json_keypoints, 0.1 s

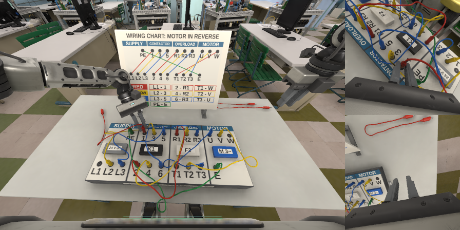R 412 -400 215, 0 0 -100, 0 -100 0, 21. L 390 127 91, -52 -35 -78, -56 83 0, 12. Base. Head 0 50. Camera 117 0 497, 64 0 -77, 0 -100 0
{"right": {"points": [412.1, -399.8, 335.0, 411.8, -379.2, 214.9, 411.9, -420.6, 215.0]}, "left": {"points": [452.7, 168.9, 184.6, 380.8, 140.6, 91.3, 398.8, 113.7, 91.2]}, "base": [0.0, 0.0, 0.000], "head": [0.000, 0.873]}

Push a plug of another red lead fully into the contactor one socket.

{"right": {"points": [412.3, -399.7, 335.2, 412.0, -379.2, 215.2, 412.1, -420.6, 215.2]}, "left": {"points": [452.8, 168.9, 178.5, 382.4, 138.1, 85.3, 397.2, 116.2, 85.2]}, "base": [0.2, 0.0, 0.000], "head": [-0.003, 0.872]}
